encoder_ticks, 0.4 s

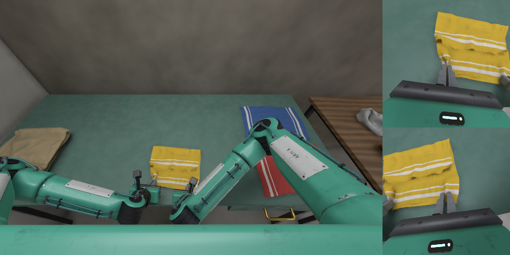R joints 65 3 -128 118 18 -104 138, 359 7 820, 69 -6 -72, -10 -99 -1, 6. L joints 52 47 -116 131 -12 -80 105, 380 169 819, 68 -8 -73, -11 -99 1, 3. Torso joints 717. Base. Head 0 50. Camera 129 1 1504, 64 0 -77, 0 -100 0
2791,2082,596,3389,2252,865,3613,6,2642,2584,723,3542,1915,1137,3243,3,717,0,0,2048,2047,2617

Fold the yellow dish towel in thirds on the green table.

2834,2133,666,3420,2363,951,3554,1,2721,2587,754,3565,2131,1163,3182,5,717,0,0,2048,2047,2618
